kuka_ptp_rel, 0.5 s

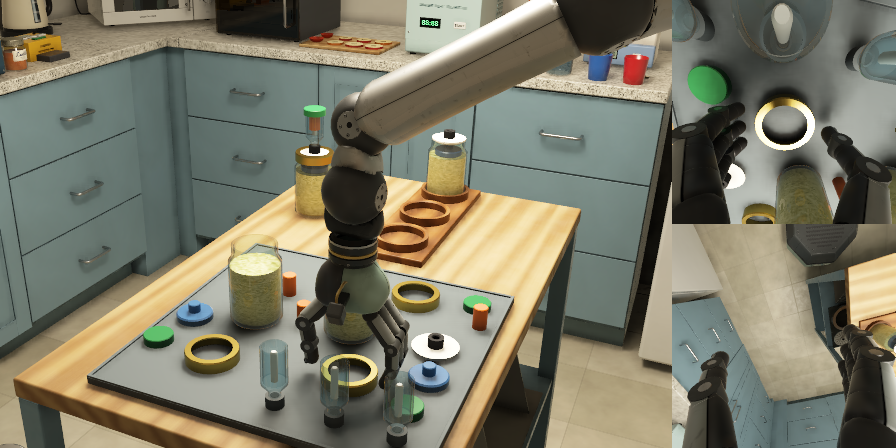R joints -36 135 38 111 -69 29 55, 492 -320 333, 0 0 -100, 0 100 0, 126, tips 0 -75 145, 23 74 147, 0 74 147, -23 74 147. L joints 89 78 -125 66 -56 14 -79, 393 684 40, 0 0 -100, 95 31 0, 88, tips 0 53 145, 23 -52 147, 0 -52 147, -23 -52 147. Torso joints 840. Base. Camera -106 1401 615, 54 -74 -40, -80 -60 1

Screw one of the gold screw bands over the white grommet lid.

L: PTP_REL {A1 -1.90, A2 -1.08, A3 -0.18, A4 -1.14, A5 1.71, A6 0.93, A7 0.64}
L: GRIP(73.3)
L: SET_thumb({thumb_x 0.0, thumb_y -4.0, thumb_z 0.0})
L: SET_index({index_x 0.0, index_y 7.7, index_z 0.0})
L: SET_middle({middle_x 0.0, middle_y 8.9, middle_z -0.7})
L: SET_ring({ring_x 0.0, ring_y 7.7, ring_z 0.0})
